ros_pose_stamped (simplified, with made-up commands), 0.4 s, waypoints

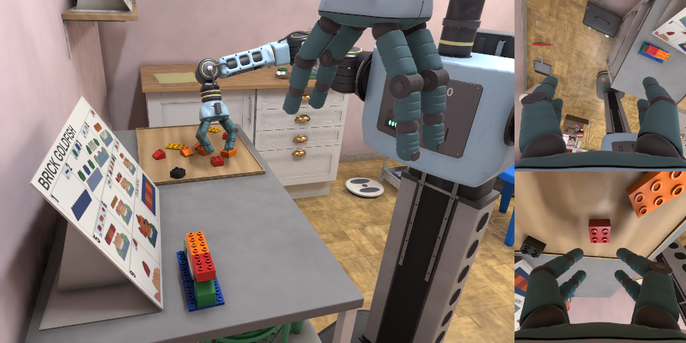R 282 -501 73, 9 43 -90, -98 22 0, 44, tips 19 -30 131, 19 30 131, -19 30 131, -19 -30 131. L 559 164 405, 0 0 -100, 0 -100 0, 112, tips 19 66 131, 19 -66 131, -19 -66 131, -19 66 131. Base. Camera 837 367 511, -56 -69 -45, -79 61 4
right_pose: {position: {x: 0.2820, y: -0.5015, z: 0.0729}, orientation: {x: -0.610, y: 0.760, z: 0.141, w: 0.175}}
right_gripper: {position: 0.0439}
right_thumb: {thumb_x: 0.0186, thumb_y: -0.0301, thumb_z: 0.1305}
right_index: {index_x: 0.0186, index_y: 0.0299, index_z: 0.1307}
right_middle: {middle_x: -0.0186, middle_y: 0.0300, middle_z: 0.1310}
right_ring: {ring_x: -0.0186, ring_y: -0.0298, ring_z: 0.1308}
left_pose: {position: {x: 0.5587, y: 0.1638, z: 0.4054}, orientation: {x: -1.000, y: 0.000, z: 0.001, w: 0.001}}
left_gripper: {position: 0.1117}
left_thumb: {thumb_x: 0.0186, thumb_y: 0.0661, thumb_z: 0.1311}
left_index: {index_x: 0.0186, index_y: -0.0661, index_z: 0.1310}
left_middle: {middle_x: -0.0186, middle_y: -0.0661, middle_z: 0.1310}
left_ring: {ring_x: -0.0186, ring_y: 0.0661, ring_z: 0.1310}
base: {forward: 0.0000, left: 0.0000, turn_left: 0.000}

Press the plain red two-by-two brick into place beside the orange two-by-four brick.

right_pose: {position: {x: 0.2821, y: -0.5021, z: 0.0594}, orientation: {x: -0.610, y: 0.762, z: 0.137, w: 0.169}}
right_gripper: {position: 0.0354}
right_thumb: {thumb_x: 0.0186, thumb_y: -0.0271, thumb_z: 0.1305}
right_index: {index_x: 0.0186, index_y: 0.0254, index_z: 0.1302}
right_middle: {middle_x: -0.0186, middle_y: 0.0259, middle_z: 0.1305}
right_ring: {ring_x: -0.0186, ring_y: -0.0253, ring_z: 0.1303}
left_pose: {position: {x: 0.5588, y: 0.1635, z: 0.4060}, orientation: {x: -1.000, y: 0.000, z: 0.000, w: 0.000}}
base: {forward: 0.0002, left: 0.0002, turn_left: -0.001}
